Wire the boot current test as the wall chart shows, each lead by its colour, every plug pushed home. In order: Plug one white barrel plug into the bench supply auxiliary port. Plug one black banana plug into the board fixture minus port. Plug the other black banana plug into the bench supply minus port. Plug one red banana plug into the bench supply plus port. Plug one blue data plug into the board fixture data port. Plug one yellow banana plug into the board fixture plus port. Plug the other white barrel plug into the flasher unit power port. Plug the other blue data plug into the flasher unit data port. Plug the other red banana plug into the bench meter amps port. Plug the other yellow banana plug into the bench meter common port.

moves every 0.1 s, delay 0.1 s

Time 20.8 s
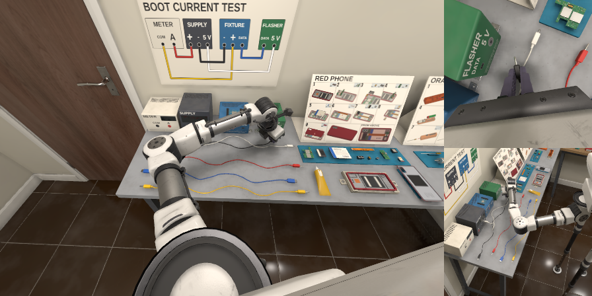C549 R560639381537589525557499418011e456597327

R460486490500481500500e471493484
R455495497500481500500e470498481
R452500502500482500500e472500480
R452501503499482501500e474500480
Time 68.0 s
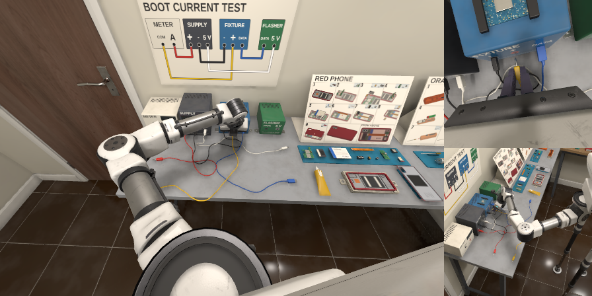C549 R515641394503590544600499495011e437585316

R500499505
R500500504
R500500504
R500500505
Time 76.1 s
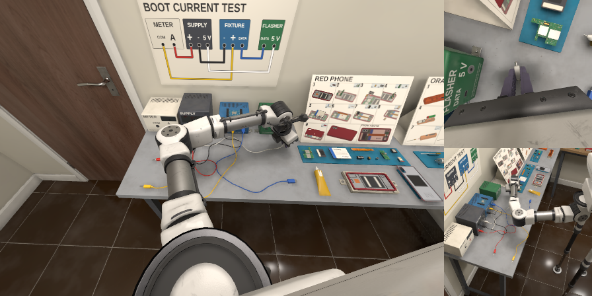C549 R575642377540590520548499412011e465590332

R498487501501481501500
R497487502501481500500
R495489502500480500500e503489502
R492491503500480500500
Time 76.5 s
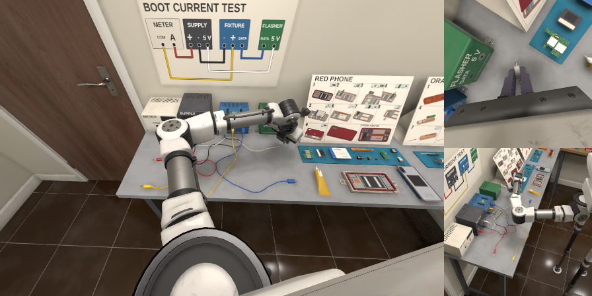C549 R574636378532590531571499429011e467586333

R491498505500481500500
R492505507500481500500
R494508510500480501500
R496508511500480501500e514501504
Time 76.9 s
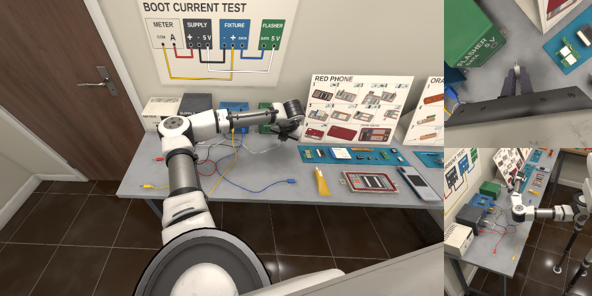C549 R570636380521590538588499452011e468584334

R497507512501481500500e514499504
R498507512501481500500e516502504
R498506512500480500500e517502504
R499505513500481500500e518500504
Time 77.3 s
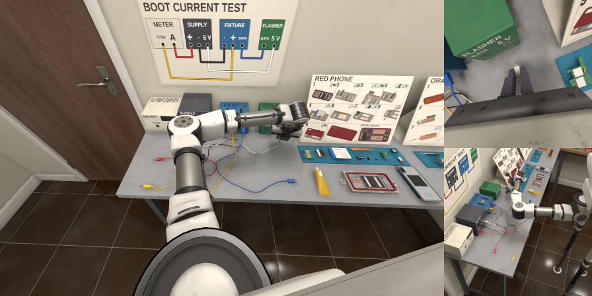C549 R569639385509590543598500479011e474585335

R499503515500487500500
R500502516500494500500
R500501510
R500500504
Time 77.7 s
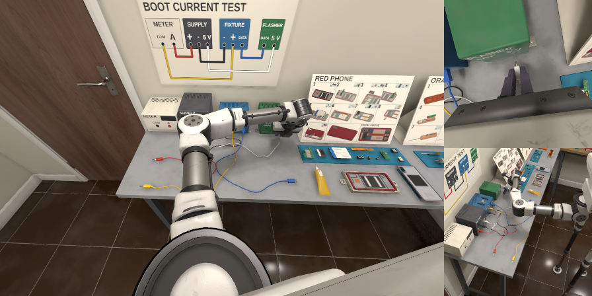C549 R569641391502590544600500496011e480585337

hold
hold
R502500502500500499500
R503501505
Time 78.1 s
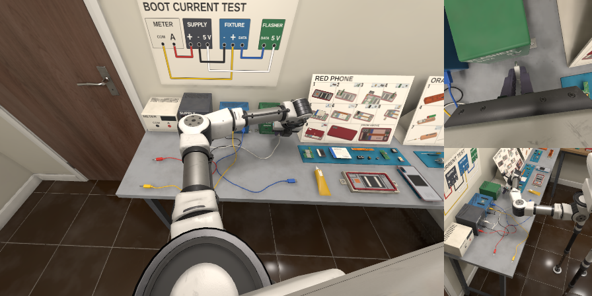C549 R569640392502590544600500495011e480585337

R502501506500499499500
R501500506
R501499505
R501500504
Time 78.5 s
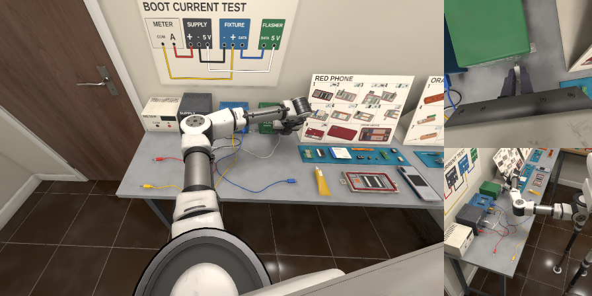C549 R570641394503590544600499496011e482585337

R500500505
R500500506
hold
hold
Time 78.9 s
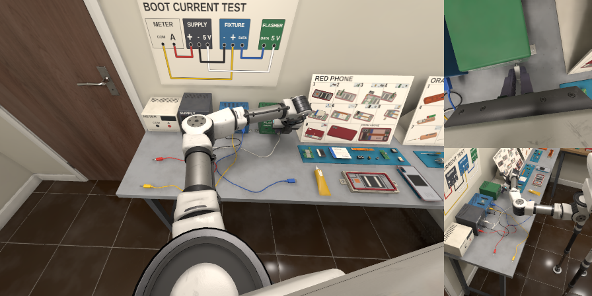C549 R570641396503590543600499496011e483586337

hold
R500500505
R500500508
R500500509
R500500510
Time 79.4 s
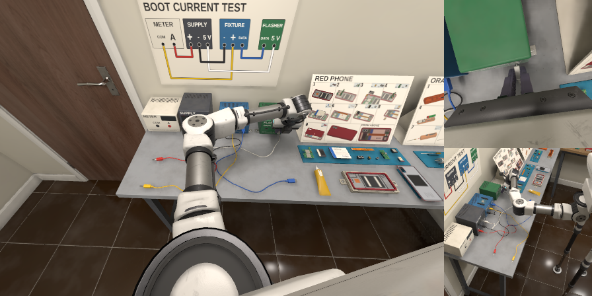C549 R570641396503590543600499496011e483586337

R500500510
hold
hold
R500500502
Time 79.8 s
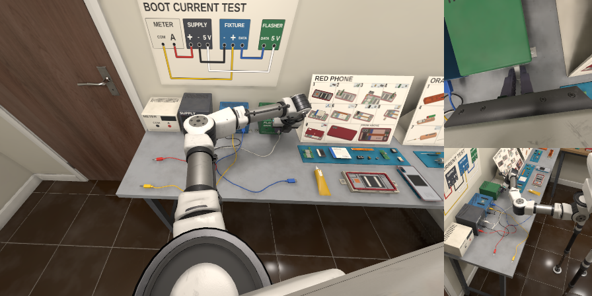C549 R570641398502591542600499496011e484586338

R500500499
R500500498
hold
hold
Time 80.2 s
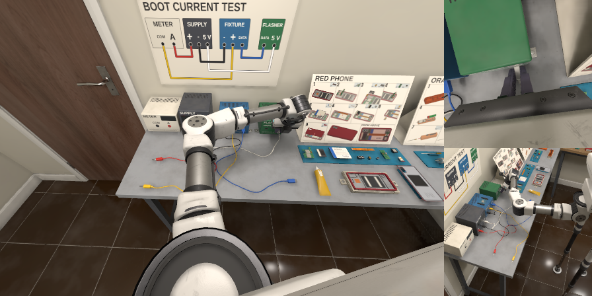C549 R570641397503590544600499496011e483586337

R500500498499500500513
hold
hold
hold
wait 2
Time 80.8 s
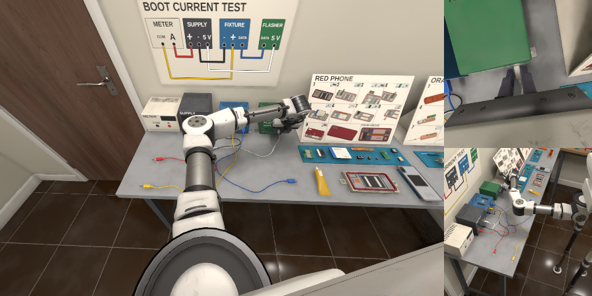C549 R570641397503590544600498496024e483586337

hold
hold
R499492493e497494500
R499483485500501500500e491490499
R500478482500507500500e489488499
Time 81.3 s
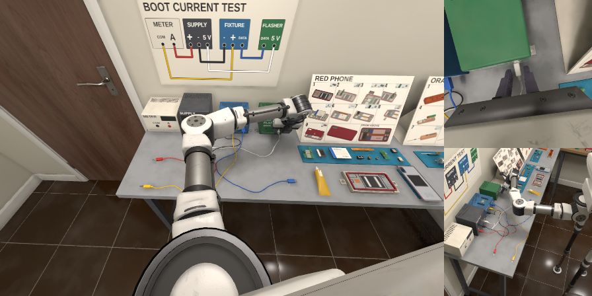C549 R570639394503590543600498496024e482586337

R501479482500513500504e485488498
R501480482500517500500
R502481481500519500500
R502485479500519500500
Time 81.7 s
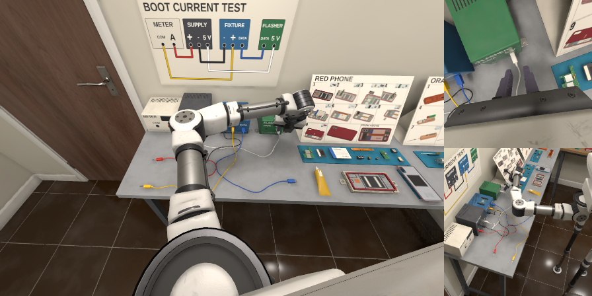C549 R570630387512590542597499477024e476581336

R502490477500519501500
R502494475499520501500
R502497474499520500500e484501495
R502500474500520500500e485501495
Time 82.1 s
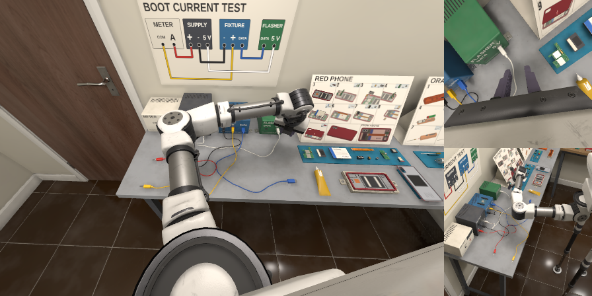C549 R571625375524590537585499447028e467580334

R502503473500520500500e486502495
R502504473500520500500
R501505473499520500500
R501505473499520500500
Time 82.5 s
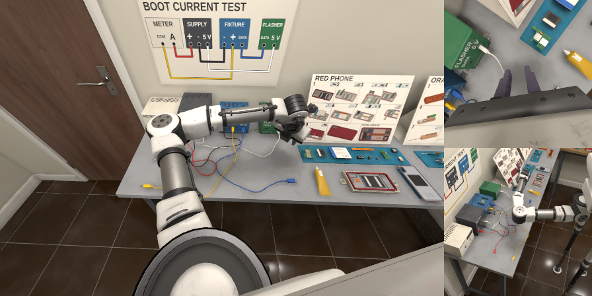C549 R571626365533590530568500427028e463580332

R501506473500519501500
R502506473500519501500
R502507473500520500500e492504496
R501507473499520500500
